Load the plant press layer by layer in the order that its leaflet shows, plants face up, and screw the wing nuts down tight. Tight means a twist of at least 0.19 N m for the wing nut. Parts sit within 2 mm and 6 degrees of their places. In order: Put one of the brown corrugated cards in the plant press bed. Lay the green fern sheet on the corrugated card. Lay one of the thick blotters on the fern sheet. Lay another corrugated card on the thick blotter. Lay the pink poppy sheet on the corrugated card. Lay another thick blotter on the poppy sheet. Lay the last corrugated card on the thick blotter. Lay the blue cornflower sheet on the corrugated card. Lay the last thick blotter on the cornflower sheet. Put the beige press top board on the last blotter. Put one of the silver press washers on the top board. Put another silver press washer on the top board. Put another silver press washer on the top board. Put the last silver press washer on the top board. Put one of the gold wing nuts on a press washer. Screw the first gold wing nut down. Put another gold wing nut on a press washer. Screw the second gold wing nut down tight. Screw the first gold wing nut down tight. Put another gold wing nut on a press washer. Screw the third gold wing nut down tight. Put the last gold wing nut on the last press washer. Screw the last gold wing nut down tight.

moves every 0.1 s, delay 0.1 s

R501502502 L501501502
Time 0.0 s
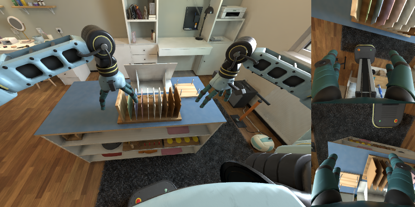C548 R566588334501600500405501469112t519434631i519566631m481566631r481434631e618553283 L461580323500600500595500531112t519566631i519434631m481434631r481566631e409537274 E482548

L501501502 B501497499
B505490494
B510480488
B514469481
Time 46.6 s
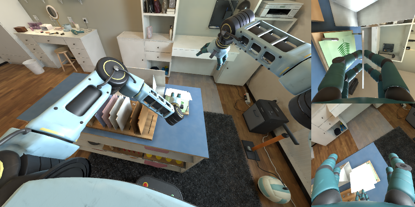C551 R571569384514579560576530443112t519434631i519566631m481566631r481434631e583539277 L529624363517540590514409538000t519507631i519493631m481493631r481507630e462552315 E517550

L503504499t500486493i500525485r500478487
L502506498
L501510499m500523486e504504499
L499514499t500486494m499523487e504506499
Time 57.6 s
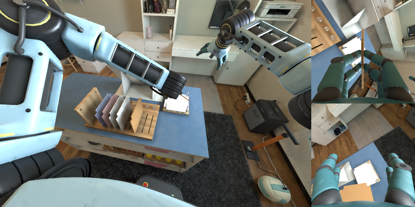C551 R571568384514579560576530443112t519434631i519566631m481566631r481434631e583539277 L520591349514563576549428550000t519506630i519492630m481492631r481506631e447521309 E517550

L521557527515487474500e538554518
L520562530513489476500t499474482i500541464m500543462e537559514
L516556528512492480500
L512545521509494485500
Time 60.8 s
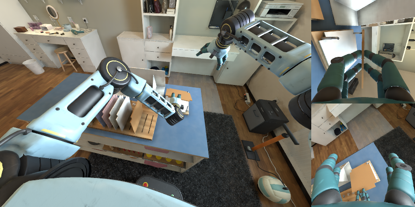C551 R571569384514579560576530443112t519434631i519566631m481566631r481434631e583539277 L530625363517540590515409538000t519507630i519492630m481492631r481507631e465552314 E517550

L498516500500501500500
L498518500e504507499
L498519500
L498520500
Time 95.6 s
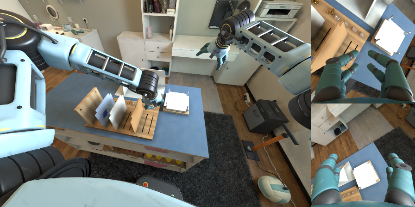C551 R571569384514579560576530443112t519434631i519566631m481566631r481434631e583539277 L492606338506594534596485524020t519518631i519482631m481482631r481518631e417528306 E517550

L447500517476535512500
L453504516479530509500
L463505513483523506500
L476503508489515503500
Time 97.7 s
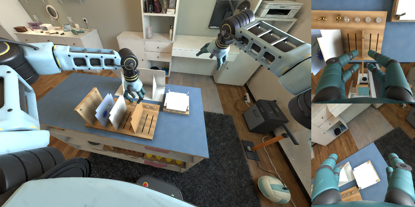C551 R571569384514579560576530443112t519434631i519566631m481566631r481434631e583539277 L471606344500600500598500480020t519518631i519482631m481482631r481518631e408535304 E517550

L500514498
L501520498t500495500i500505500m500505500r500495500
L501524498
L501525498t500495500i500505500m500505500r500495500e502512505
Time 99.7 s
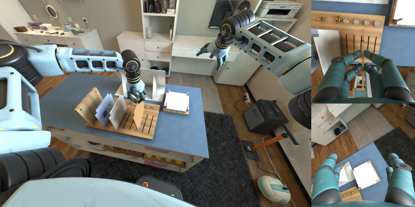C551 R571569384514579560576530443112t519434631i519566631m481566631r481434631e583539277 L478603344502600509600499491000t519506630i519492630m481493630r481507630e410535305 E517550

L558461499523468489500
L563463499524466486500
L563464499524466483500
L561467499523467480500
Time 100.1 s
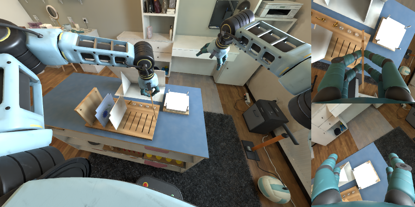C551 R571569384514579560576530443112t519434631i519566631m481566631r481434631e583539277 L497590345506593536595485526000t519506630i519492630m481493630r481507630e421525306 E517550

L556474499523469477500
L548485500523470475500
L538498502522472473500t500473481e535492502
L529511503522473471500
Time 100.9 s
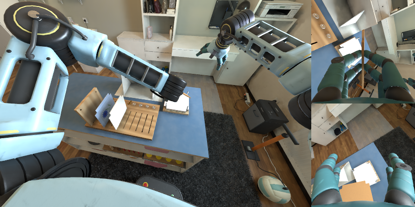C551 R571569384514579560576530443112t519434631i519566631m481566631r481434631e583539277 L521592350515559580541423549000t519506630i519492630m481493630r481507630e444526311 E517550

L522560526514488476500e537552515
L522564528512490479500e536558511
L519559526510493482500e531554506
L514547520508495487500e523543502
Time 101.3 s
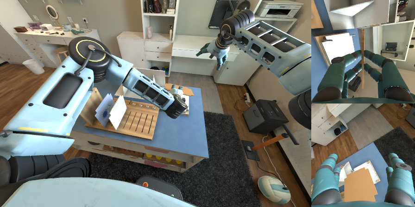C551 R571569384514579560576530443112t519434631i519566631m481566631r481434631e583539277 L528610359516543589515410541000t519506630i519492630m481493630r481507630e456543315 E517550

L508531513505498491500e515528500
L503517506
hold
hold
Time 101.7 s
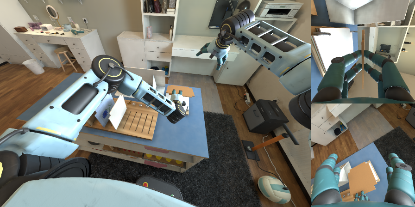C551 R571569384514579560576530443112t519434631i519566631m481566631r481434631e583539277 L531617363518538591507407537000t519506630i519492630m481493630r481507630e460551315 E517550

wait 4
Lt500473482m500541464
hold
hold
hold
L499500499501499500500
L498500500
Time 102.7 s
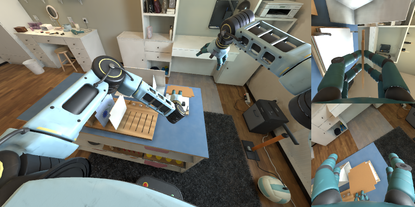C551 R571569384514579560576530443112t519434631i519566631m481566631r481434631e583539277 L530618363518538591507408537000t519506630i519492630m481493630r481507630e460551315 E517550

hold
L499501500500500500500
hold
hold
hold
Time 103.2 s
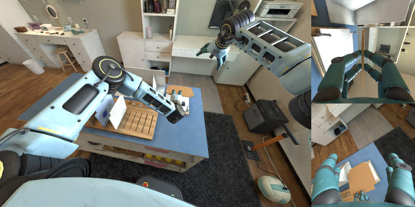C551 R571569384514579560576530443112t519434631i519566631m481566631r481434631e583539277 L530618363517538591507407537000t519506630i519492630m481493630r481507630e460551315 E517550

L498503499499501503500t500476485i500539468m500539467r500463469
L497507499498502505500t500479488i500535474m500534473r500467475
L497511499498503506500t500482490i500531478m500531477r500470479
L497513499498503506500t500484492i500529481m500529481r500473482
L498514499t500485493i500527483m500527483r500475484
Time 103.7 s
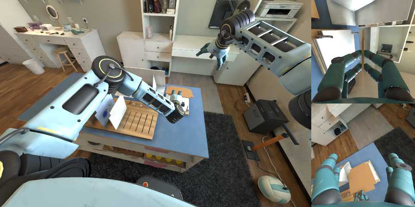C551 R571569384514579560576530443112t519434631i519566631m481566631r481434631e583539277 L529620363518541590513409539000t519507630i519492630m481492630r481507630e460551315 E517550

L499512499t500486493i500525484m500525484r500476485
L500510498t500487493i500524485m500524485r500477486
L500507498t500487494i500523486m500523486r500478487
L501505498
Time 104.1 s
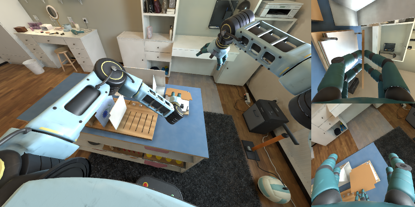C551 R571569384514579560576530443112t519434631i519566631m481566631r481434631e583539277 L529624363517542589515409539000t519507630i519492630m481492630r481507630e461553315 E517550

L502504499t500488495i500522487r500479488
L502506499
L501510499m500522487
L499514499i500521488
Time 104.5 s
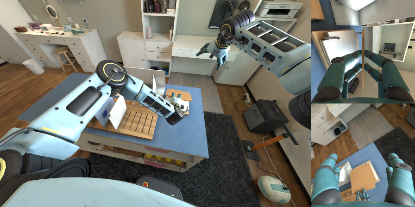C551 R571569384514579560576530443112t519434631i519566631m481566631r481434631e583539277 L530625363517541589515409539000t519508631i519492630m481492630r481508630e462555315 E517550

L498517500500501500500
L498518500
L498519499
L498519498e506509498
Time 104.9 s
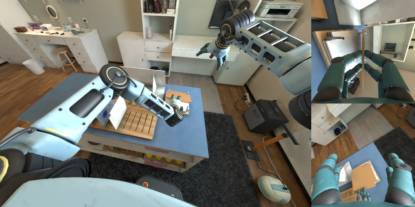C551 R571569384514579560576530443112t519434631i519566631m481566631r481434631e583539277 L530631363518542589516409539000t519508631i519492630m481492631r481508630e462559315 E517550

L498518497500500500500
L499517497
L499516497
L499513497
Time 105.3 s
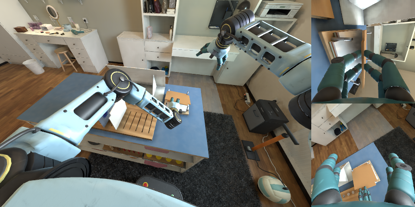C551 R571569384514579560576530443112t519434631i519566631m481566631r481434631e583539277 L529636363518541589515409539000t519507630i519492631m481492631r481508630e464562314 E517550

L500510498499499501500
L501507498499498501500
L503506498499497500500
L502508498499497496500
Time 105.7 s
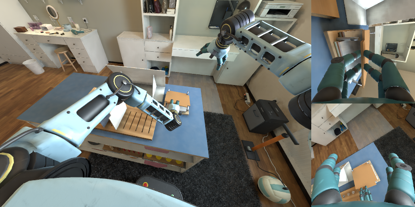C551 R571569384514579560576530443112t519434631i519566631m481566631r481434631e583539277 L529639362516542589515409540000t519507630i519491631m481492631r481507630e466564313 E517550

L501511499498498493500t500489495r500480489
L499515499
L499518499498500496500
L499514499i500523487
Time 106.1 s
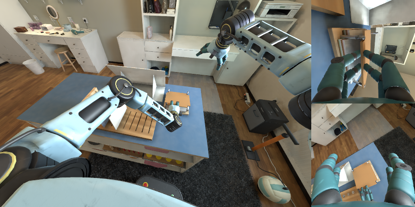C551 R571569384514579560576530443112t519434631i519566631m481566631r481434631e583539277 L530642362517542589509409541000t519507630i519491631m481492631r481507630e466568313 E517550

hold
L499503499
hold
hold
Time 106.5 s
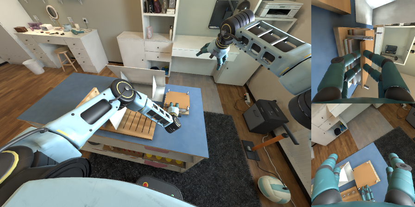C551 R571569384514579560576530443112t519434631i519566631m481566631r481434631e583539277 L529645362517542589508409542000t519506630i519491631m481491631r481507630e465569312 E517550

L499501499500500500500t500495498i500512494m500512494r500490496
Lt501500500i500501500m500501500r500501500
Lt500502500i500498500m500498500r500502500
Lt500504500i500496500m500497500r500504500
Lt500507500i500495499m500495499r500507500
Lt500507501m500495499r500507501
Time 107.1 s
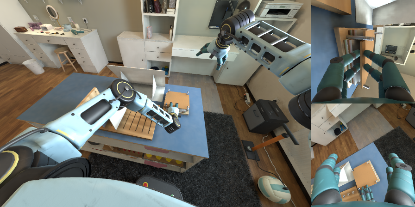C551 R571569384514579560576530443112t519434631i519566631m481566631r481434631e583539277 L529645362517542589508409542007t519510630i519487632m481488632r481510630e465569312 E517550

Lm500497500r500504501
Li500499500m500499500r500502501
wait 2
L500501498
L499501494e503495500
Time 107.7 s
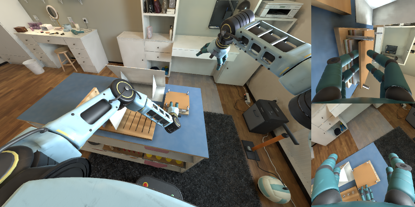C551 R571569384514579560576530443112t519434631i519566631m481566631r481434631e583539277 L529645362517542589508409542015t519516631i519485631m481485631r481515631e465569312 E517550

L497500489
L495497483m500499500
L487490480498502504500t499502500i500497500m500497500r500503500
L475481478496504509500
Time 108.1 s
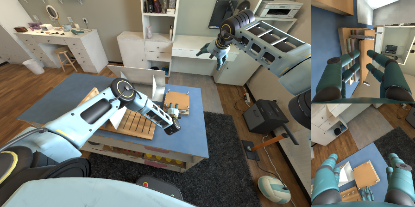C551 R571569384514579560576530443112t519434631i519566631m481566631r481434631e583539277 L527643356518544588510410542017t519517631i519483631m481483631r481517631e465567313 E517550

L459471482492508516500t500502500
L444463487489511522500r500501500e451433512
L434458492486514526500e434429506
L430455494484516528500e416439497
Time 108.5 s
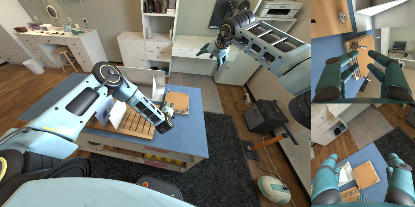C551 R571569384514579560576530443112t519434631i519566631m481566631r481434631e583539277 L513634352517555582532419549020t519518631i519482631m481482631r481518631e451550317 E517550

L429455494483518528500e400455486
L430454494482520526500e393473474
L430454494482522525500e392487462
L431454494482523523500e401502454
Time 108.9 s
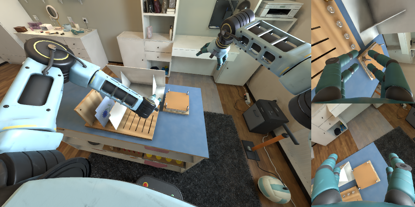C551 R571568384514579560576530443112t519434631i519566631m481566631r481434631e583539277 L487617350512576564567447551020t519518631i519482631m481482631r481518631e419538310 E517550

L430457495482525522500e411517448
L428462497482526520500e427524447
L425471500481528519500
L422481503480530518500
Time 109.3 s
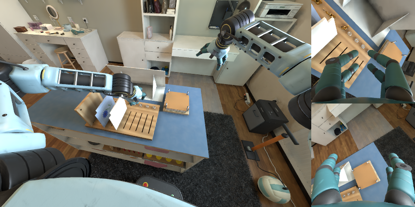C551 R571569384514579560576530443112t519434631i519566631m481566631r481434631e583539277 L467607349509588546587470539020t519518631i519482631m481482631r481518631e393545294 E517550

L421490507479531517500
L419497509478533516500
L420501511477533514500
L422503512477533511500
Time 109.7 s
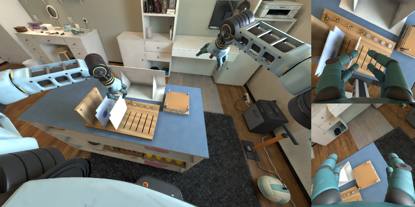C551 R571569384514579560576530443112t519434631i519566631m481566631r481434631e583539277 L438605352504598518600495506020t519518631i519482631m481482631r481518631e385549284 E517550

L432504511480529508500
L447503508485523506500
L466502504490515504500
L482501501
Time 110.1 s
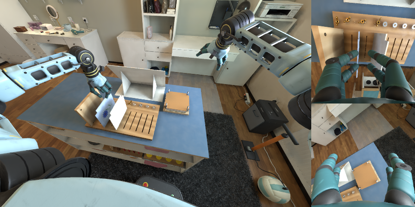C551 R572569384514579560576530443112t519434631i519566631m481566631r481434631e584539277 L423606354502600502598499483020t519518631i519482631m481482631r481518631e386549285 E517550

hold
hold
hold
hold
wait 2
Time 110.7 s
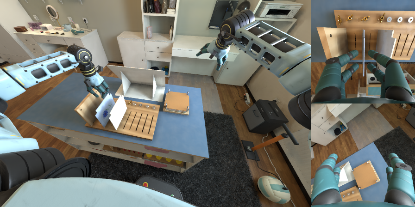C551 R571569384514579560576530443112t519434631i519566631m481566631r481434631e583539277 L421606354500600500598500480020t519518631i519482631m481482631r481518631e386549285 E517550

hold
hold
hold
hold
L502500498
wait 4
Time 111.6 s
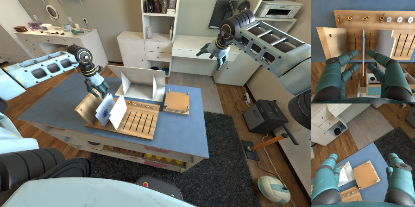C551 R572569384514579560576530443112t519434631i519566631m481566631r481434631e583539277 L421606354500600500598500480020t519518631i519482631m481482631r481518631e386549285 E517550

L501503499
L501507499
L501513499
L501519499t500495500i500505500m500505500r500495500
L501523498500501500500
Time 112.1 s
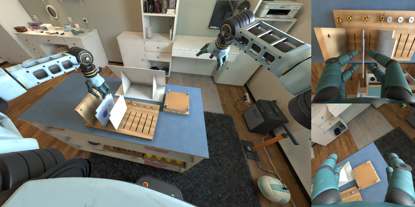C551 R572569384514579560576530443112t519434631i519566631m481566631r481434631e583539277 L421609354500600499598500480018t519517631i519483631m481483631r481517631e386550286 E517550

L501524499t500495500i500505500m500505500r500495500
L500521498t500494500i500505500m500505500r500495500
L500515499501500500500t500495500i500505500m500505500r500495500
Lt500494500i500505500m500505500r500495500
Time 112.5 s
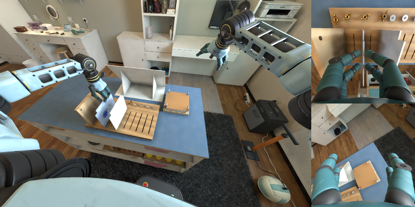C551 R571569384514579560576530443112t519434631i519566631m481566631r481434631e583539277 L421616354500600499598500479005t519510631i519489631m481489631r481511631e387551286 E517550

L501504498t500494500i500505500m500505500r500495500
L501501498t500498500i500505500m500505500r500495500
Lt500494497i500509496m500509496r500491496
Lt500482489i500527484m500526484r500475484
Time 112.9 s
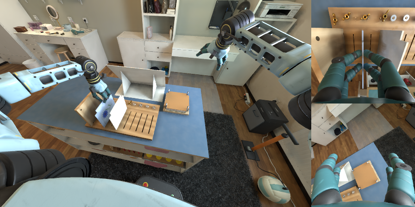C551 R571569384514579560576530443112t519434631i519566631m481566631r481434631e583539277 L421617354500600500598500480000t519506631i519492631m481492631r481507631e387551286 E517550

Lt500472480i500539468m500538468r500462468
Lt500470478i500541463m500541464r500460464
L501499499t500471479r500461465
L501495499m500540465
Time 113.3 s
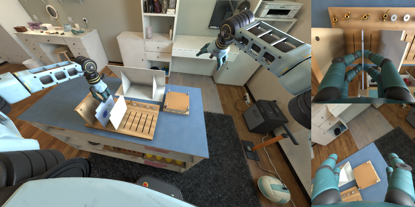C551 R572569384514579560576530443112t519434631i519566631m481566631r481434631e584539277 L421617354500600500598500479000t519505630i519493631m481494630r481506630e387551286 E517550

L501488499i500540464
L501475498
L501461498501499500500
L503446498502497500500
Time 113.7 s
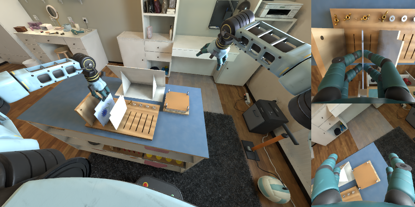C551 R572569384514579560576530443112t519434631i519566631m481566631r481434631e584539277 L421611354500600501598500480000t519505630i519493631m481494630r481506630e386550285 E517550

L505435497503495499500
L507426496504494499500
L508420496505492499500
L508417496506492499500e507477505
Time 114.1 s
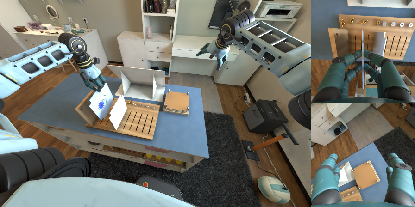C551 R572569384514579560576530443112t519434631i519566631m481566631r481434631e584539277 L423588354501600505599500486000t519505630i519493631m481494630r481506630e386547284 E517550

L510417496506491498500
L516424495507489497500
L524434494508487497500
L539451493511483495500
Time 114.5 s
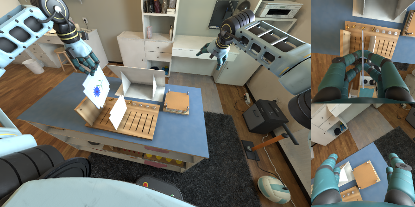C551 R571569384514579560576530443112t519434631i519566631m481566631r481434631e583539277 L428561353503599515600497499000t519505630i519493631m481494630r481506630e388540286 E517550

L554468492514480493500
L568485491516477491500
L577496490517476489500e513484510
L583503490518475486500e518481513
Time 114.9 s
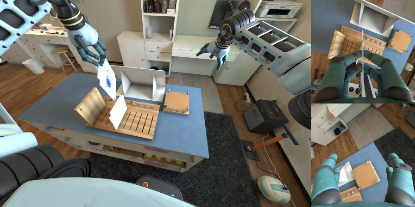C551 R571569384514579560576530443112t519434631i519566631m481566631r481434631e583539277 L446555352505595531597488520000t519505630i519493631m481494630r481506630e391536288 E517550

L585505490518475484500e522478515
L586507490518475482500t499472480
L585508490518476481500
L583512491517478480500
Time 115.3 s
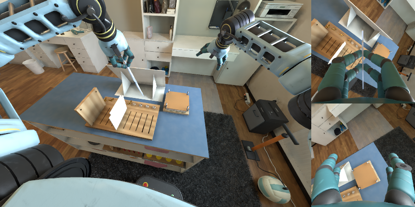C551 R571569384514579560576530443112t519434631i519566631m481566631r481434631e583539277 L473556350508585551585467542000t519505630i519493631m481494630r481506630e399529294 E517550

L579518493517480479500
L572530498516482479500e548486525
L564543503515483479500
L555556508514485480500
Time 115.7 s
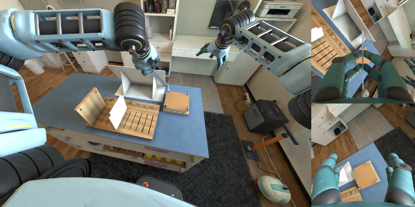C551 R571569384514579560576530443112t519434631i519566631m481566631r481434631e583539277 L496564350512572568564442550000t518505630i519493631m481494630r481506630e414524302 E517550

L548565512513486480500
L544571514512488480500
L543574515512489480500e553536527
L542575515512490479500e554543523
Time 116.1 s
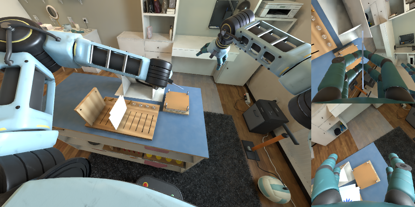C551 R571569384514579560576530443112t519434631i519566631m481566631r481434631e583539277 L511584355514560579542424550000t518505630i519493631m481494630r481506630e430531312 E517550

L542574514513490479500
L541572514512491479500
L539568513512492481500
L531556510509495484500
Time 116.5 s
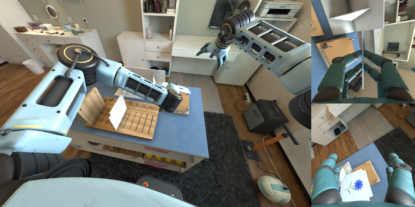C551 R571568384514579560576530443112t519434631i519566631m481566631r481434631e583539277 L526609362516544589516410541000t518505630i519493631m481494630r481506630e448548317 E517550

L522541506507497488500
L512524502
hold
hold
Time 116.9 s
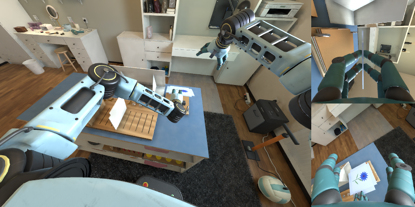C551 R571568384514579560576530443112t519434631i519566631m481566631r481434631e583539277 L530616363517538591508408537000t518505630i519493631m481494630r481506630e455558316 E517550

hold
Lt500473481i500541463m500540464
L499501500
hold
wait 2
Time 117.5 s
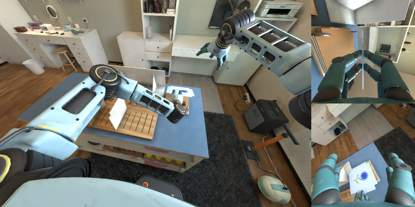C551 R571568384514579560576530443112t519434631i519566631m481566631r481434631e583539277 L530617363518538591508408537000t519505630i519493631m481494630r481506630e455558316 E517550

hold
hold
L499501500
hold
hold
L499500499
L499500499
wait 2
Re499496500 L498504499501500502500t500477485i500537470m500536471r500466473e505493500
L496508499502501503500t500480488i500533475m500532476r500470478e506493499
L495512499503502505500t500482490i500530478m500529479r500472481e508494498
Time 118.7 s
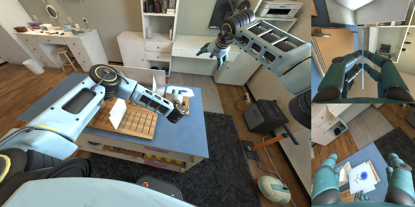C551 R571569384514579560576530443112t519434631i519566631m481566631r481434631e583539277 L530618363517538591509408537000t519505630i519493631m481494630r481506630e456558316 E517550

L495515499t500484491i500528481m500527482r500475484e507497498
L497515499502501503500t500485492i500526483m500525484r500476485e509497498
L498514499t500485493i500525484m500524485r500477486
L499510499500500501500t500486493i500524485m499523486r499478487
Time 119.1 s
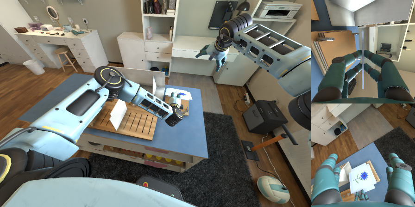C551 R571571384514579560576530443112t519434631i519566631m481566631r481434631e584540277 L529625363517536592513407534000t519506630i519493631m481493631r481506630e458560316 E517550

L500506499i499523485r499479487
L501504499t500486493i499523486m499522487r499479488
L502504498i499522486r499480488
L502507498t500487493m499521487e505501499
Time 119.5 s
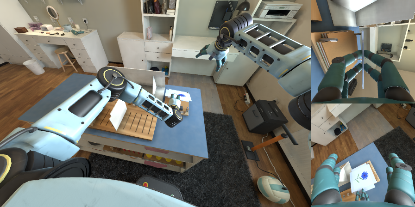C551 R571571384514579560576530443112t519434631i519566631m481566631r481434631e584540277 L529626363517537591514407535000t519506631i519493630m481493631r481506631e459560315 E517550

L501511499500501500500t500487494i499522487e505501499
L499514500e508499498
L498516500m499521488r499480489e508500498
L497517500e506503498
